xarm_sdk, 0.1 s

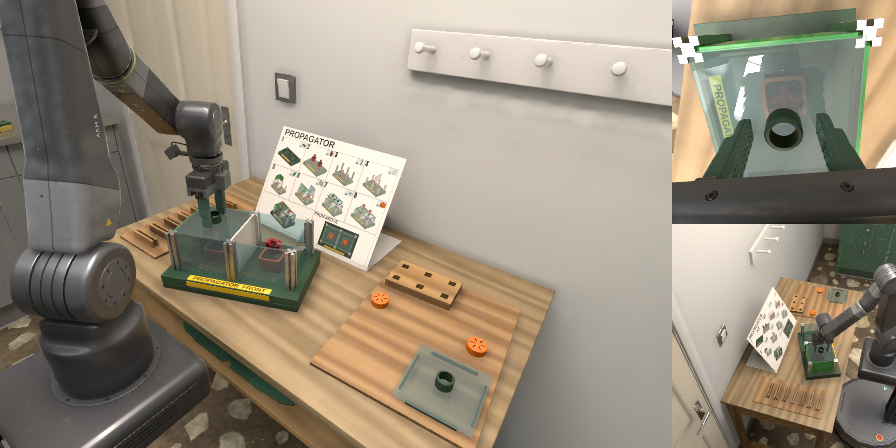R 394 124 154, 0 0 -100, 92 40 0, 56. Base. Camera -89 -568 600, 71 50 -50, 60 -80 4
arm.set_servo_cartesian([394.1, 123.9, 153.6, 179.9, 0.1, 113.8])
arm.set_gripper_position(432)
base.move(0.0, 0.0, 0.0)

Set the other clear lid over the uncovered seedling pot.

arm.set_servo_cartesian([394.2, 124.5, 162.7, 179.8, 0.1, 113.8])
base.move(-0.2, 0.0, 0.0)
